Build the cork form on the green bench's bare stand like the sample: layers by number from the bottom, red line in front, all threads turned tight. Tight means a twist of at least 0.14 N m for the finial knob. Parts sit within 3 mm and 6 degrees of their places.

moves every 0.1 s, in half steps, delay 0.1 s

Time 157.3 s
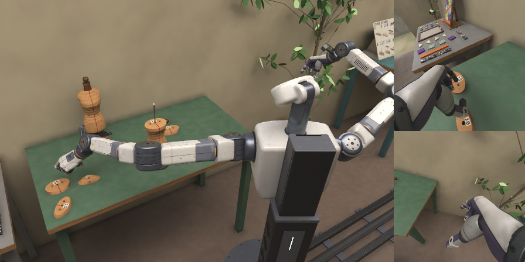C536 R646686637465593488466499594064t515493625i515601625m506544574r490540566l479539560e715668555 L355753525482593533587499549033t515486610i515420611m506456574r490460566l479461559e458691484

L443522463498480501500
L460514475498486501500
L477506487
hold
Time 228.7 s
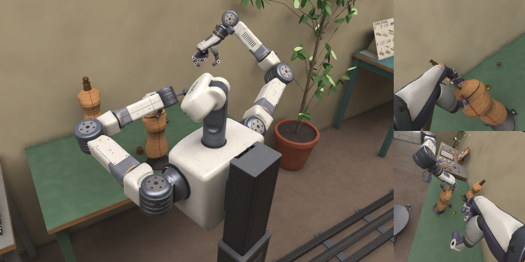C536 R512652590502599486401500487034t515512611i515581612m506543574r490540566l478539559e591656573 L456695562483596524551529419044t515483624i524424626m506424626r490458557l478458552e412667478

L501506502
L500506500
L500498500t500495500i499505499m500504499
hold
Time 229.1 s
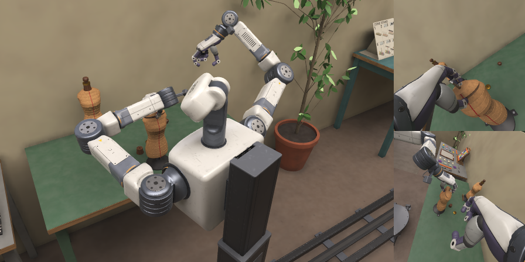C536 R513652590502599486401500487034t515512611i515581612m506543574r490540566l478539559e591656573 L456695562483596524552529420042t516481624i524423626m506424626r490458557l478458552e412667478

hold
hold
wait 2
L502496499
L502492499
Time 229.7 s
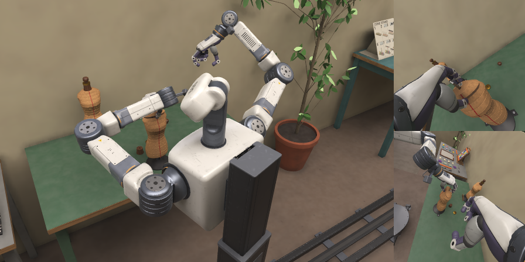C536 R513652590502599486401500487034t515512611i515581612m506543574r490540566l478539559e591656573 L455695562483596524552529420042t515482624i523424625m506425625r490458557l478458552e412667478

hold
hold
hold
L502498499t500496500i500503500m500502500
L502496499t500499500i500501500m500501500
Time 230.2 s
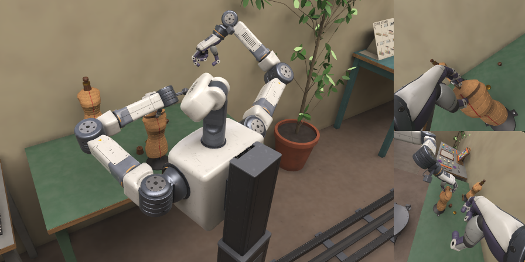C536 R513652590502599486401500487034t515512611i515581612m506543574r490540566l478539559e591656573 L456694562483596524552529420042t515481624i523424625m506425625r490458557l478458552e412667478

L500494500498500497500t500501500i500499500m500499500
L500492500493502495500t500503500i500497500m500497500
L500490503487504490500t500505500i500495500m500495500
L498488507482504486500t500509500i500492500m500492500r500501504l500500502
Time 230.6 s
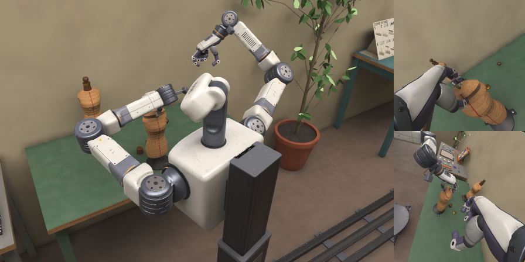C536 R513652590502599486401500487034t515512611i515581612m506543574r490540566l478539559e591656573 L456693562485597521552525419046t515483625i524422626m506422626r490458557l478458552e413666478

L496486508476504483500t500507500i500494500l501502505
L496486508475504484500i500497500l500501503
L497488505479504486500r500500502
L500492503485502491500r500500502l501501503
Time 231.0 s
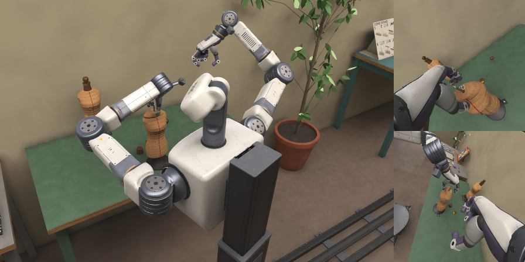C536 R513652590502599486401500487034t515512611i515581612m506543574r490540566l478539559e591656573 L456691563496600505552506415061t515491625i524415626m506415626r490459561l478460555e415665480

L498494501493502495500
Lr500500502
Lr500500502l500500502
L500500500r500500502
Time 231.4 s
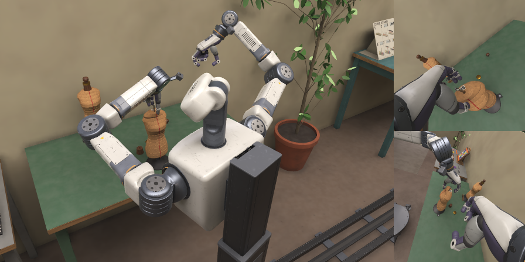C536 R513652590502599486401500487034t515512611i515581612m506543574r490540566l478539559e591656573 L456690563500600501550501414061t515491625i524415626m506415626r490459564l479461559e415665481

hold
L500500500500496500500r500501501
L498500501500492500500
L498502501500490500500
L500506500500492500500
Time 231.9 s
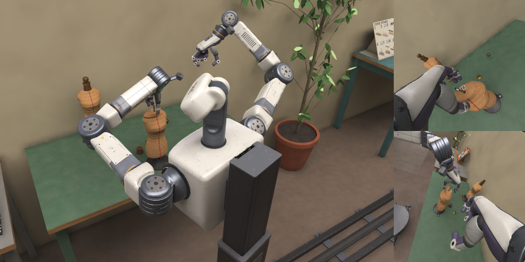C536 R513652590502599486401500487034t515512611i515581612m506543574r490540566l478539559e591656573 L455690563500600501554501416061t515491625i524415626m506415626r490460566l479461560e416664481

L500510500
L500514500
L500516500
L500516500
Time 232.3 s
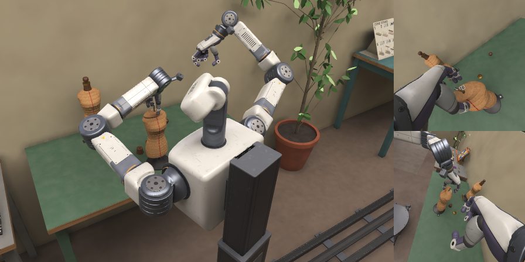C536 R513652590502599486401500487034t515512611i515581612m506543574r490540566l478539559e591656573 L455692563500600501556501417061t515491625i524415626m506415626r490460566l479461560e416666482

L500512500
hold
hold
hold
